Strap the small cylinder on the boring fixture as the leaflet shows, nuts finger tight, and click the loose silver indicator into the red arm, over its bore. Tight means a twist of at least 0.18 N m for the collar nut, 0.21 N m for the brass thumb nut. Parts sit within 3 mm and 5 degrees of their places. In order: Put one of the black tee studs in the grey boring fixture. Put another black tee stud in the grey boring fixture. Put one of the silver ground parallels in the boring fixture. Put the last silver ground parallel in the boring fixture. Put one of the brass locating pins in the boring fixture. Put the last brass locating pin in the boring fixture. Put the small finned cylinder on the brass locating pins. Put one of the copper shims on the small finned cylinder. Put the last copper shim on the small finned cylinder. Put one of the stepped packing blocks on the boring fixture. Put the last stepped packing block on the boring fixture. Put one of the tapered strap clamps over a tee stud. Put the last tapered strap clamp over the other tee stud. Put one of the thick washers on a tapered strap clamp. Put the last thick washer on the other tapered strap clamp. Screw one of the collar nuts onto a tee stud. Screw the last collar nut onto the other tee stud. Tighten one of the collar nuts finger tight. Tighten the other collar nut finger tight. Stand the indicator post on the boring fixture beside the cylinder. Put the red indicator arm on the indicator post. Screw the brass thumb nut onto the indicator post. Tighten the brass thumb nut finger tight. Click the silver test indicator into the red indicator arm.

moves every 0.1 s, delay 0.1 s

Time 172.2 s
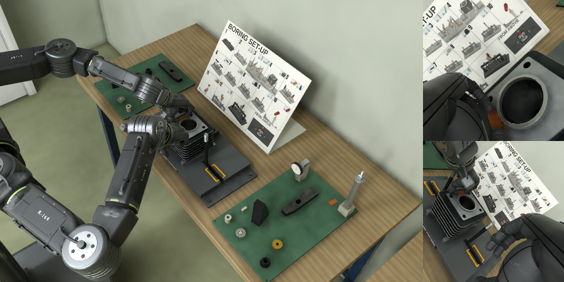C550 R477729433500600500553500585033t513516604i520562605m505563605r492534556l482533550e445700342 L480763493501600501419502441014t514479590i514443592m505462554r492465548l482466544e389712507

L498501500500499500500t500499500i500502500
L498500500t500501500i500499500
Lt500502500
L499499500t500503500i500497500
L499497500t500503500i500497500
L499493500t499503500i499495500
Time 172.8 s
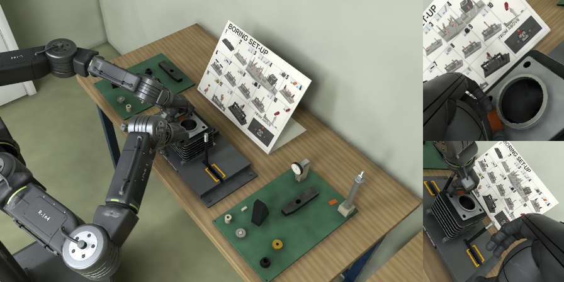C550 R478729433500600500553500585033t513516604i520562605m505563605r492534556l482533550e445700342 L480763492501600501419502441018t514482591i514441592m505462554r492465548l482466544e389712507

L498488500m500501502r500500502l500500501
L498478500t500501500m500500505r500500503
L498471500m500501506r500501503l501502503
L498469500m500500505l500501504
L498472500i500501500m500500504r500500502
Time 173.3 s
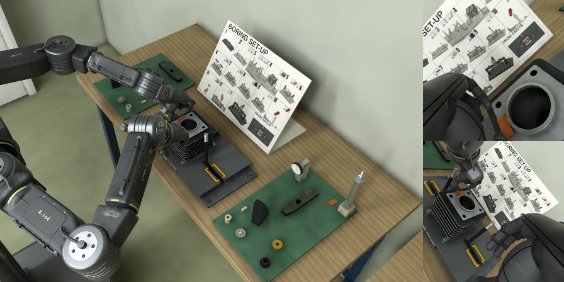C550 R478729433500600500553500585033t513516604i520562605m505563605r492534556l482533550e445700342 L480756492501600501420502441021t513484590i513437592m505463560r492466552l482467547e389708508

L498481500r500500502
Ll500500501
Lr500500502l500500501
hold
L499498500r500501502l501500501
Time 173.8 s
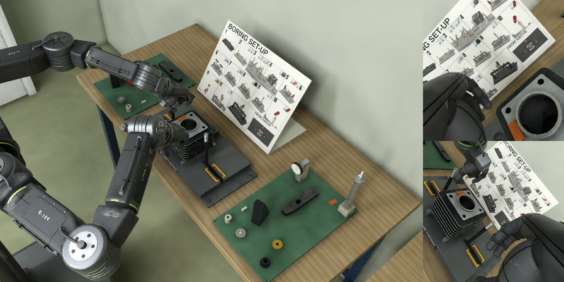C550 R478729433500600500553500585033t513516604i520562605m505563605r492534556l482533550e445700342 L480751492501600501419502441021t513484590i514438592m505463562r492466555l482467550e389706508

hold
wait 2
B504495500
B510486500
B517475500
B523465500
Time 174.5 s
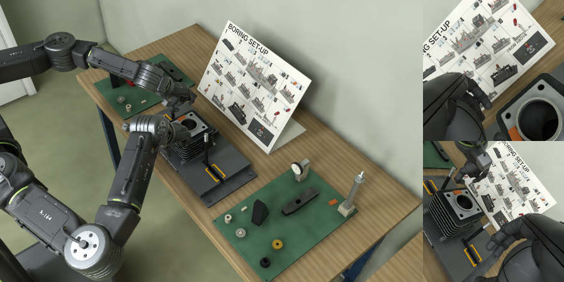C550 R482729431500600500553500585033t513516604i520562605m505563605r492534556l482533550e451700340 L485750491502600501419502441021t513484590i514438592m505463562r492467556l483467550e395706505

B529457500
B533451500
B536447500
B538444500
B539443500
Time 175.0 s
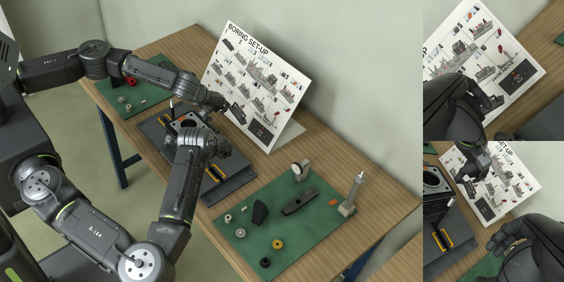C550 R512729421500600500553500585033t513516604i520562605m505563605r492534556l482533550e480700331 L515751481501600501419502441021t513484590i514438592m505463562r492467556l483467550e424706496

B537445500
B534450500
B530456500
B525463500
B519472500
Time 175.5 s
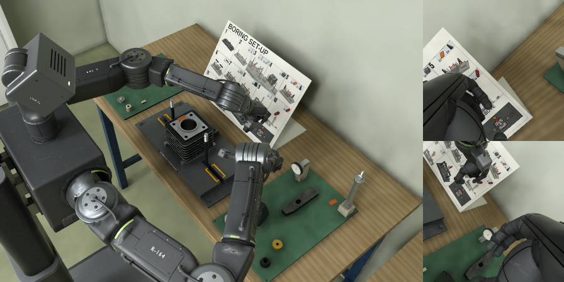C550 R541729412499600500553500585033t513516604i520562605m505563605r492534556l482533550e509700321 L543751472501600501419502441021t513484590i514438592m505463562r492467556l483467550e452706488

B512483500
hold
hold
hold
hold
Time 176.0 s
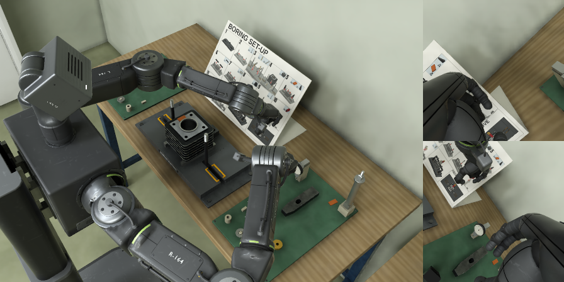C550 R545729411500600500553500585033t513516604i520562605m505563605r492534556l482533550e514700320 L547750471501600501419502441021t513484590i514438592m505463562r492467556l483467550e457706486

hold
hold
hold
hold
hold
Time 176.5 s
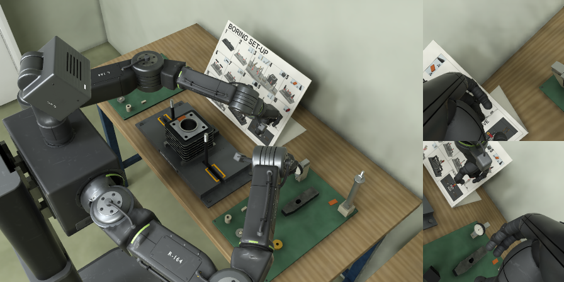C550 R546729410500600500553500585033t513516604i520562605m505563605r492534556l482533550e514700320 L548751470501600501419502441021t514484590i514438592m505463562r492467556l483467550e457706486

hold
hold
Ri500501500
Rt500496501i500505501m500495498
Rt500490502i498512502m499483487
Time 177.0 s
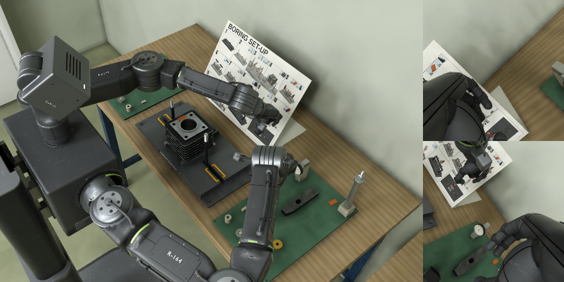C550 R546729410500600500553500585035t513515605i520565606m505560604r492534556l482533550e514700320 L548751470501600501419502441021t514484590i514438592m505463562r492467556l483467550e457706485

Rt500481501i497521500m499477473
Rt501481499i496520498m500480463
Rt500483498i495512498m501490473
Ri496507498m501499486
Rm500500494
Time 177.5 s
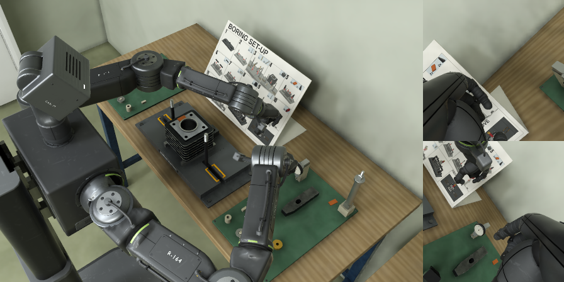C550 R546729410500600500553500585057t513492604i514587605m505537566r492534556l482533550e514700320 L548751470501600501419502441021t514484590i514438592m505463562r492467556l483467550e457706485

hold
Rt500499500
hold
Lt500502504i500496505m500500505
Lt501509511i501487512m499495521
Lt501519513i504478512m499474538
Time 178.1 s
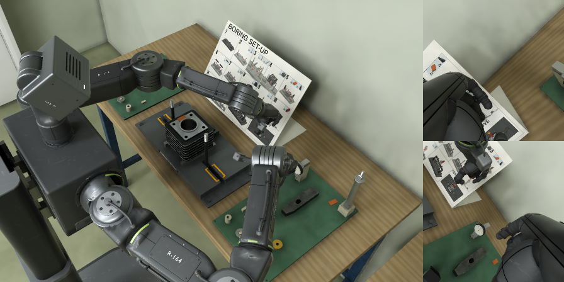C550 R546729410500600500553500585061t513490603i513589604m505537563r492534556l482533550e514700320 L548751470501600501419502441026t514486595i513433598m505463569r492467556l483467550e457706485

Lt500523509i506479507m500452537
Lt499518502m501457521
Li503495499m501469505
Lt499504499
hold
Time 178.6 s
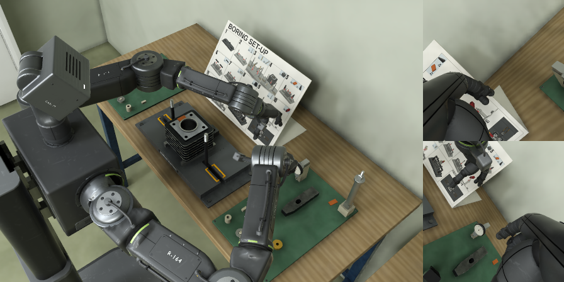C550 R546729410500600500553500585061t513490603i513589604m505537563r492534556l482533550e514700320 L548751470501600501419502441081t513510603i519413605m505412605r492467556l483467550e457706485

R499500501t500502501i500493502 L497499501t499492501i501502500m500504500
R504503502499501499500t500508501i500487501 L491499505t500485501i501507500m500511500
R511508505499503497500t500511501i500485501 L483499512499501499500t500484501i500509500m500512500e489495522
R525517510497505495500t500512501i500488500 L468499523498502498500t500487500i500507499m500512500e477485539
R537526516496508493500t500512500i500489500 L454499533497503498500t500494500i500508499m500512500e462480554
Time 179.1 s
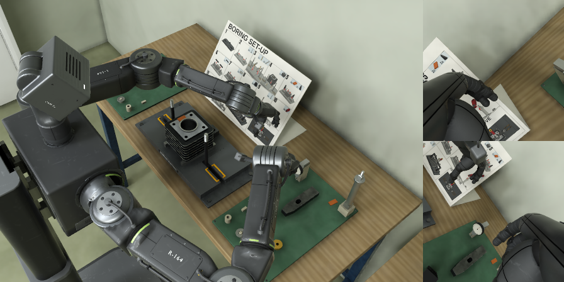C550 R549732412502600499555500584042t513500605i513574605m505537563r492534556l482533550e515700322 L545751473502600501419502441058t513494604i520424606m505424605r492467556l483467550e454704491

R547533520494510491500t500511500i500489500 L443501541496503498500t500494500i500510499m500507500e451484561
R552537522493511490500t500511500i500495500 L437500544495504499500t500493500i500502500m500502500r500500499e442489561
R554539522493511489500t500505500 L434500546495504499500t500497500i500501500m500502500r499500500e435495558
R555540522493511489500i500495500m500500499r500500499l501500499 L433500546495504499500t499500500i500501500m500501500e431499552
R556540522492512489500t500499500i500498500 L433500546495504498500t500497500i500505500m500503500r500499499l500500499e427502546
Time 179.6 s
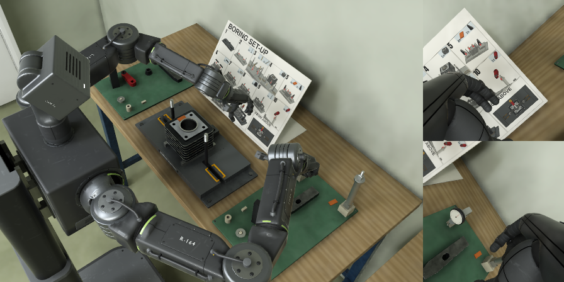C550 R569745419511599490565500576025t513512605i513564605m505537563r492534556l482533550e523702335 L522751489506600496416502445045t513488604i520430605m505431605r491467555l482467550e432700514

R556540522492512489500t500504500 L433501546495504498500t500501500i500502500r500499500l500501500e425509539
R555541522492512490500t500505499i500497499 L433500546495504498500t500498500i500501500
R554543522491511490500t500502500i499500500l500500501 L433500546495504499500t500501500i500501500r500500501l500500501
R551547521491512490500t500502500i500498500 L433500546495504499500i500501500
R546550519491511490500t499500500i500501500 L434500546495504499500
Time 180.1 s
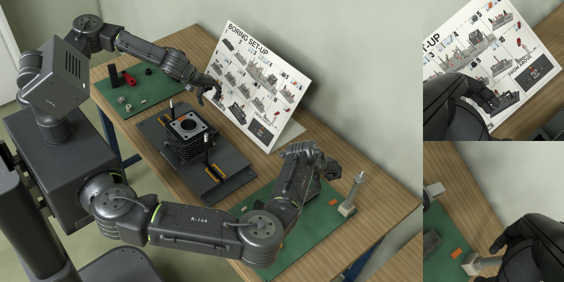C550 R591762428520595476576501565021t513516605i513562605m505537562r492534555l482533550e529707357 L497751506509599489414502450042t513487604i520433605m505433605r492466556l482467550e402703526

R537551515492510491500i500501500 L434501546495504499500
R527550511494508492500 L434501546495504498500
R516543506 L434500546495504498500
R507534503498503496500 L434499546495504498500
R502521501 L434500546495504498500
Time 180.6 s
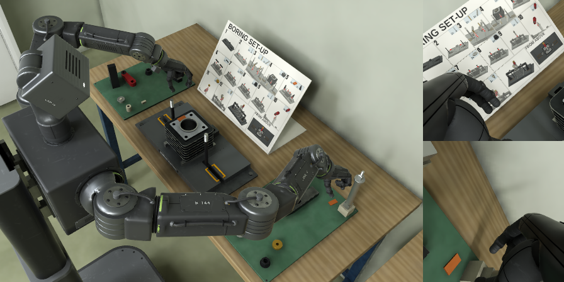C550 R601780432524591466582499557021t512516604i513563605m505537562r492534555l482533550e529717375 L472751523510598482411501454042t512488604i520433605m505433605r492466556l482467551e371705526

L435500546496504498500
L435500546496504498500
R500501499 L435500546496504499500
L435500546495504499500
L436499546495504499500
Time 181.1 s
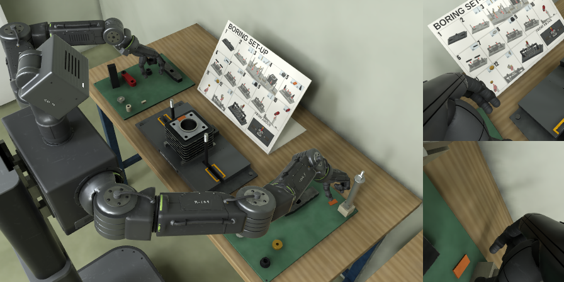C550 R602783432525591466583498556021t512516604i513563605m505537562r492534555l482533550e528719376 L447752541512596475409500459042t512488604i520433605m505433605r492466556l482467551e350705517

L436499545495504498500
L436500545495504498500
L436500545496504498500
L437500544496504499500
L440503541496504499500
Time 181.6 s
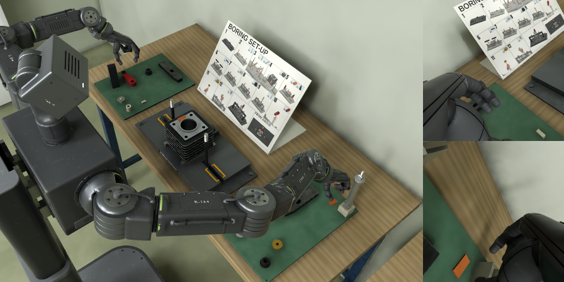C550 R602783432525591466583498556021t512516604i513563605m505537562r492534555l482533550e528719376 L423752558513594468407500463042t512488604i520433605m505433605r492466556l482467551e343705513

L447508536496504499500
L462515525
L478519514
L490516506
hold
